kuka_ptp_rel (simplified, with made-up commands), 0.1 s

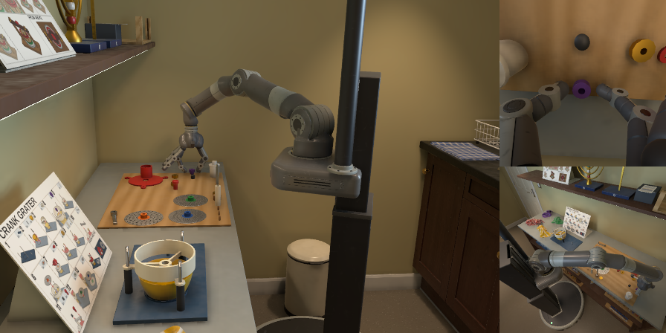R joints 40 71 11 48 -32 73 -74, 663 -430 38, 0 0 -100, 92 39 0, 40, tips 0 -33 176, 30 124 158, 0 31 178, -30 124 157. Torso joints 791. Base. Camera -135 1534 672, 24 -93 -28, -96 -26 3

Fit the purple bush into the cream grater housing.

GRIP(35.7)
SET_thumb({thumb_x 0.0, thumb_y 3.5, thumb_z -0.1})
SET_middle({middle_x 0.0, middle_y -4.4, middle_z -0.1})
